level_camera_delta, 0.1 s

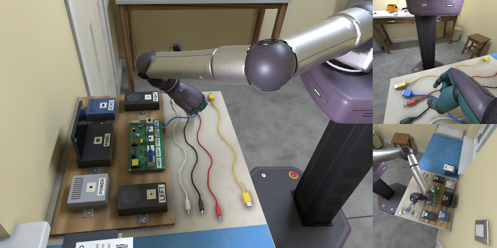R 50 596 750, 17 85 51, 87 12 -49, 17, tips 15 25 124, 15 70 125, 7 43 74, -10 40 66, -22 39 59. Base. Camera 656, 2 68 74, 100 -3 0

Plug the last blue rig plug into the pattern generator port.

R510509535515489481499t500499500i500500500m500500499r500500500l500500500
